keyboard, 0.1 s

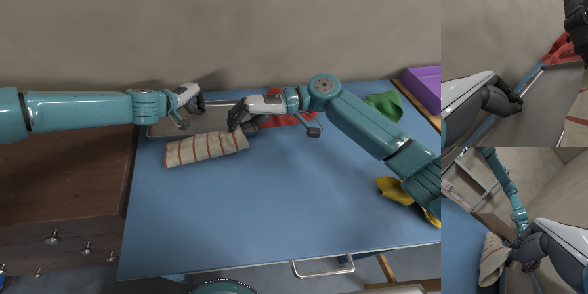R 35 408 354, -62 78 -5, -78 -62 -4, 0, tips 13 40 125, 18 51 125, 5 48 126. L -60 452 468, 30 92 26, -36 36 -86, 0, tips 13 -40 124, 22 -48 125, 5 -50 125. Base. Head -6 54. Camera 1262, 0 81 58, 100 0 0

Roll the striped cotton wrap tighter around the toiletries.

R> f1 s1 L> d2 w2 q1
